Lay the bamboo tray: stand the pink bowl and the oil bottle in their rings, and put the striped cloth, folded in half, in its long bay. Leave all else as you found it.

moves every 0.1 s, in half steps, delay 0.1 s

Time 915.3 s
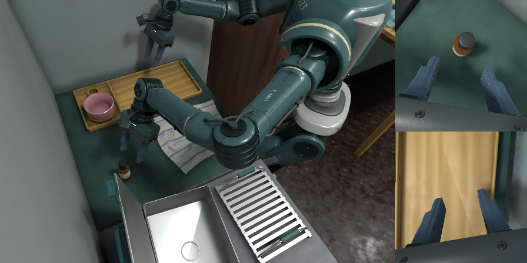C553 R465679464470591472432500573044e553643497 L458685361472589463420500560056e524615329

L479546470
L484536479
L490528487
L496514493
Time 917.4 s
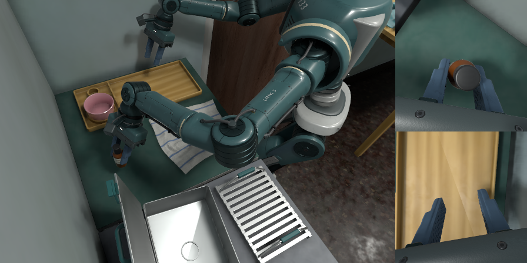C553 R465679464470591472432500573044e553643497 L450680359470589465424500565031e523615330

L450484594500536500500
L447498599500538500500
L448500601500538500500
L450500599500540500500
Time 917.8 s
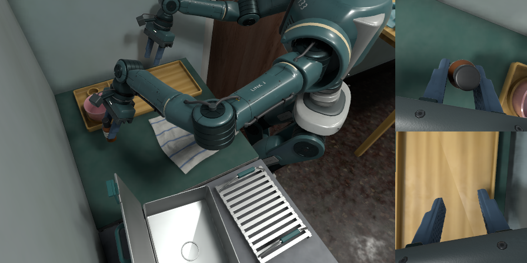C553 R465679464470591472432500573044e553643497 L439677380462589474444501583031e513614340

L450498599501540501500
L451500598501538501500
L451500598501538501500
L450498599500538500500
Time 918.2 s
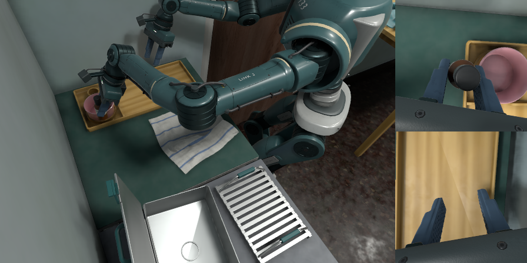C553 R465679464470591472432500573044e553643497 L428676401456589486471501596031e505615353

L450498599500538500500
L451498601501538501500
L453500599501538501500
L454504595500536500500
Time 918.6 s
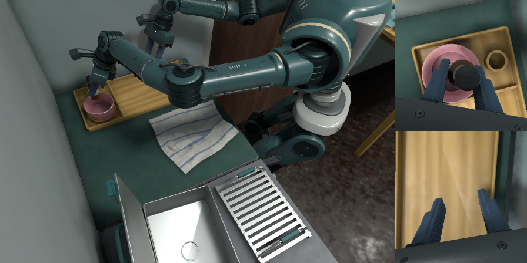C553 R465679464470591472432500573044e553643497 L418676423454589499499500600031e498617370

L458512582500530500500
L472532557501520501500
L485548530501512501500
L493548510
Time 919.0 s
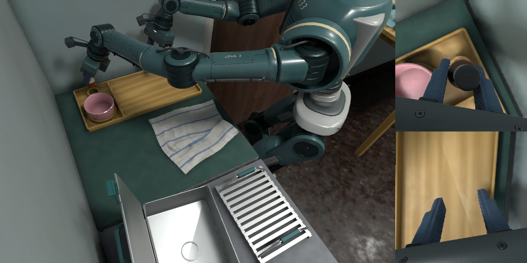C553 R465679464470591472432500573044e553643497 L411680438455589508518500598031e496621389

L499536501
L500518500
L500506500
hold
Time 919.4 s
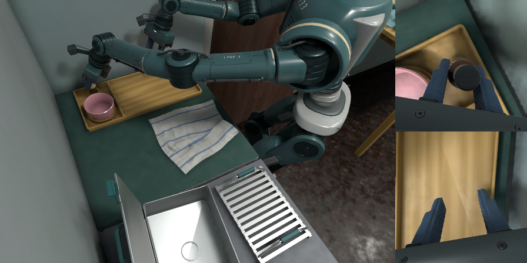C553 R465679464470591472432500573044e553643497 L410687440454589509520500598031e497625393

hold
L500502500
L500506500
L501508501
L500510500
L500512500
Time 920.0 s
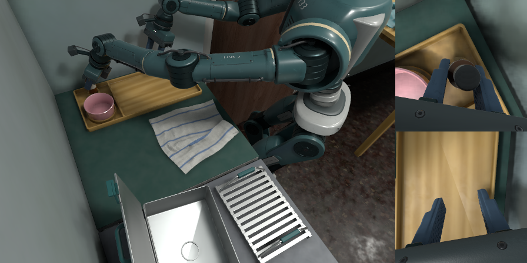C553 R465679464470591472432500573044e553643497 L410688440455589509520500598031e497625394

L500512500
L501510501
L501510501
L500512500
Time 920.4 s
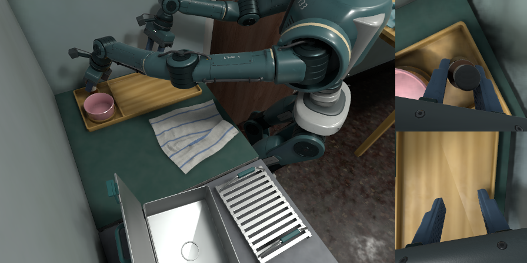C553 R465679464470591472432500573044e553643497 L410691440455589509520500598031e497627395

L500512500
L500510500
L500510500
L500510500
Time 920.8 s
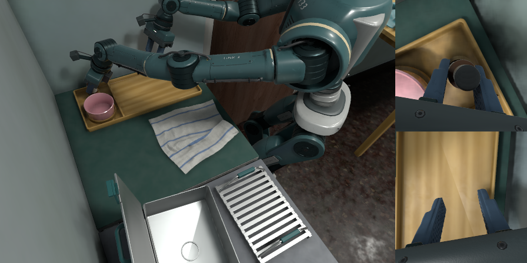C553 R465679464470591472432500573044e553643497 L410694440454589509520500598031e498628396

L500510500
L500510500
L500500500
hold
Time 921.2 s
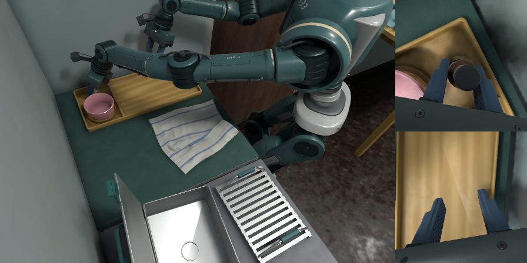C553 R465679464470591472432500573044e553643497 L410695440454588509520500598031e498629397

hold
hold
hold
hold
L500500500500500500513
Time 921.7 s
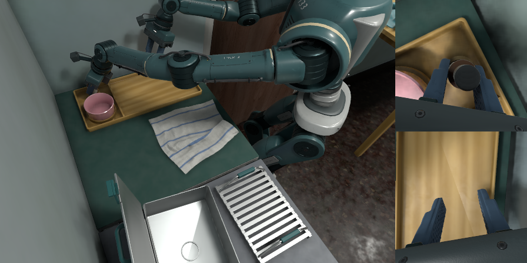C553 R465679464470591472432500573044e553643497 L410695440454589509520500598031e498629397

L500502500
hold
hold
hold
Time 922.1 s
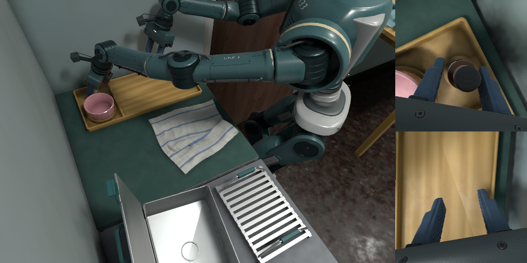C553 R465679464470591472432500573044e553643497 L410695440454589509520500598044e498629397

hold
L504488499
L511476497
L523456494
R501500499 L535440493
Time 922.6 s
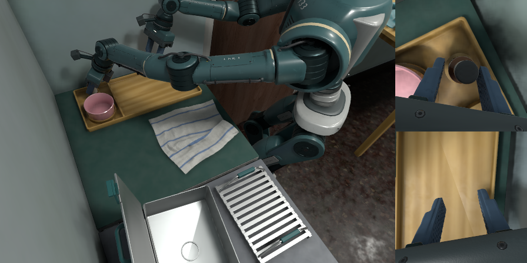C553 R465679464470591472432500573044e553643497 L411692440454589509520500598044e497627393

R514502494501502499500e506510508 L549432487500496497500
R531506486504504496500e510518515 L561440478500492494500
R554510474506508491500e518534513 L572464470501486490500
R573514463506510489500e524546504 L582492463501478484500
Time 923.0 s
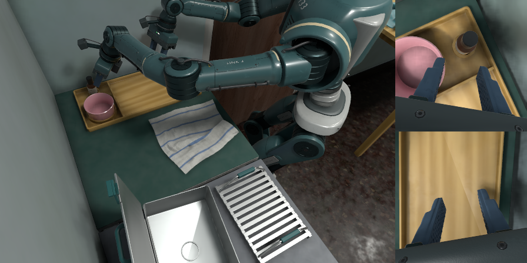C553 R468679463471592474433500574044e554645499 L421679437455589508517500599044e497619378

R583516458508512489500e528546500 L585510460501474482500
R589516458510512487500e523534505 L586518458503474480500
R592516455508512486500e516522513 L586522458503474480500
R592518455508514486500e511516511 L586522458503474480500
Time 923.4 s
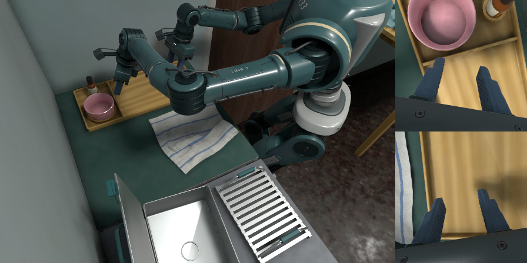C553 R488683453477596482441501580044e560654500 L441680427467594502497497600044e500617365

R592518455508514486500e506506511 L586522458503472480500
R592518455508512486500e499494513 L586522458501472479500
R592516455508512486500e492484511 L586520458501474479500
R590516457508514486500e487480504 L585520460503474480500
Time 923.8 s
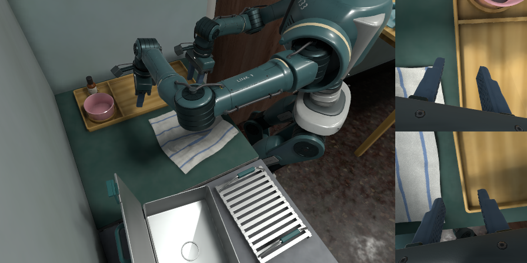C553 R505686444484598489448501585044e561656503 L457684419479598499479497598044e504618354

R583514461508512486500e484478499 L579518463503476483500
R573512465507510487500e486480494 L568516468501480484500
R552508476506508491500e489484494 L548512477500486489500
R531506486503504494500e491488494 L530508487500492494500
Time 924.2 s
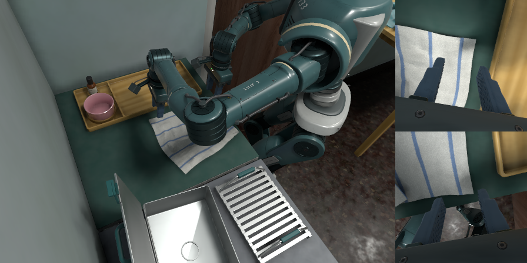C553 R525689434494600497456500590044e559652503 L475689410493600498461499592044e510618345

R513502493 L513504496500496497500
R503500497
L500500500
R500500500
R500502500 L499502499
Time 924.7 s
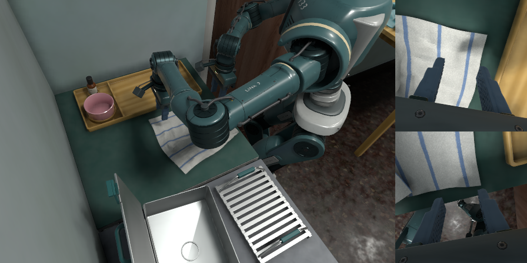C553 R527690433495600498457500590044e558650502 L478689409494600497458500591044e511619343

R496510499500502500500 L494510497500498500500
R490522496 L490524496500494500500
R483536489500502500500 L483540494501490499500
R479546487500502500500 L477548492500488500500
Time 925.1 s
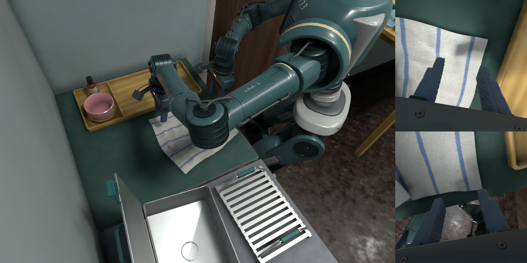C553 R527692432495600498458500591044e558651501 L477692409495600497456500590044e511619344

R484542490500502500500 L483544494500492500500
R494530494 L491534497500496500500
R500518500 L499520499
R500510500 L500510500
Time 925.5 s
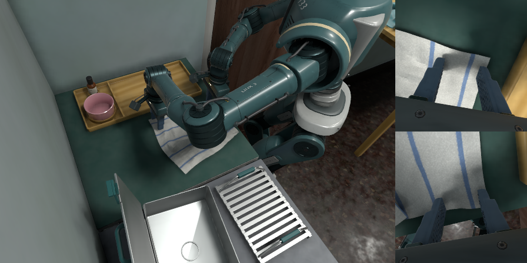C553 R524701430496600498459500591044e559653498 L473702407495600497451500587044e510623346

R499506501 L500506500
R500506500 L500508500
R500506500 L500508500
R500506500 L500506500
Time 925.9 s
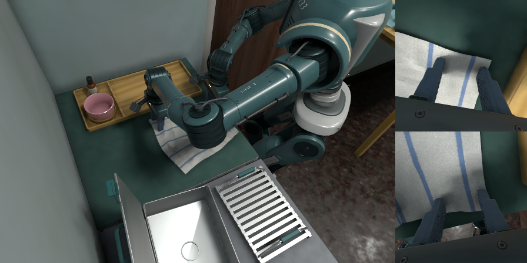C553 R524703430495600498459500591044e559654498 L473703408495600497451500587044e510623346

R500506500 L500506500
R500506500 L500506500
hold
R500502500
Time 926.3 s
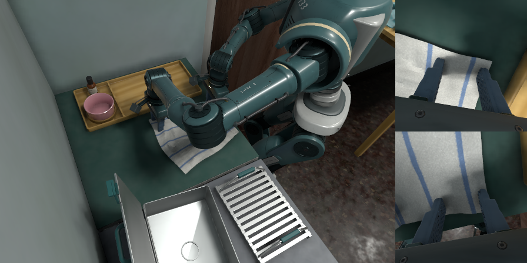C553 R524704430495600498459500591044e560654498 L473704408495600497451500587043e509624346

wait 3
R500504500 L500506500
R500506500
R499506501
R499506501
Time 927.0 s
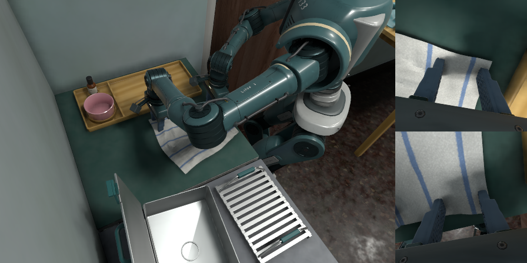C553 R524705430495600498459500591044e560654498 L473704408495600497451500587043e510624346

hold
hold
R499506501500502500490 L500506500499500499490
R499506501500502500490 L500506500499500499490
R499506501500500500490 L501506499499500499490
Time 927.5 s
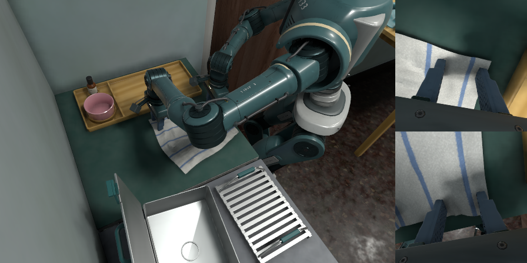C553 R524705430495600498460500592035e560655498 L473704408495600498451500587036e509624347

R499506501500500500490 L501508496499500499490
R500506500500500500490 L501508496499500499490
R500506500500500500490 L503508494499500499490
R500506500500500500490 L503508494499500499490
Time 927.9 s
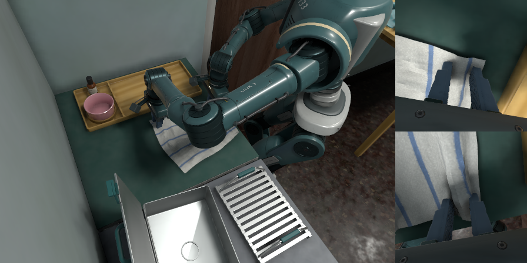C553 R524705431495600497460500592021e560655498 L473704408495600498451499587024e509624347

R499506501501500499492 L503508494499500499492
R499506501501500499494 L503508497499500499493
R500506500500500500500
L501508496497500500495
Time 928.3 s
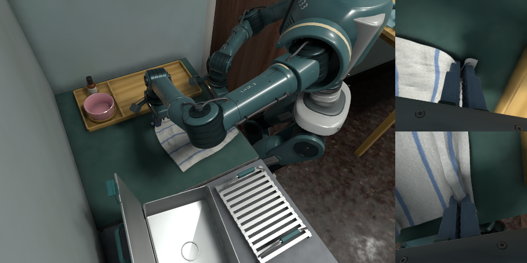C553 R523705431496600498460500591003e560654498 L473704408495600498451499587005e509624347

hold
L501506499
hold
L501508499
hold
hold
L501506499
hold
hold
L501508499
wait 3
L501506499
hold
L501508499
hold
hold
L501506499
hold
R501508499 L501508499
hold
R501506499
hold
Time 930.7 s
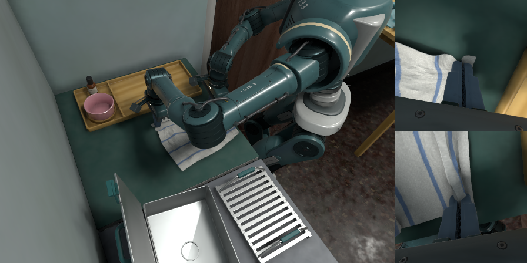C553 R523705431495600498460500591003e560655498 L473704408495600497451500587002e509624347

L501506499
hold
hold
L501508499
hold
hold
L501506499
hold
L501508499
hold
hold
L501506499
hold
L501508499
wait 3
R501496499 L501496499
R501480499 L501480499
R500450500 L499450499
R499426501 L499426501
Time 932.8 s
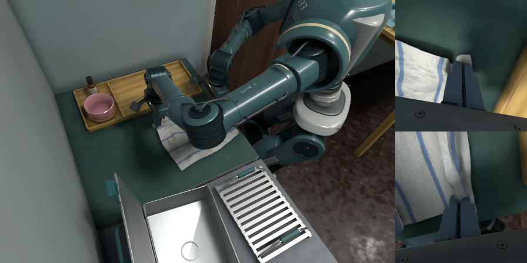C553 R524702431496600498460500591002e560654498 L473701408495600497451500587002e510623346

R494412506e473452507 L494410506
R490404513e462422519 L489404511
R483402520e459400530 L482404519500498500500
R478406528501498499500e466392534 L478406526
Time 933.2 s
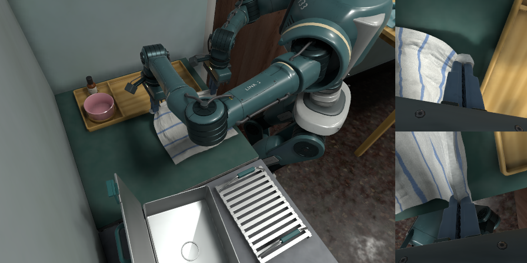C553 R522684432495600498460500591002e554643501 L472684409495600497451500587002e510618344

R471410536e478404531 L471410533500498500500
R465414541500498500500e488416530 L465414538500498500500
R461418546500498500500e495424528 L461418543500496500500
R459418547e497436520 L459420544499496501500
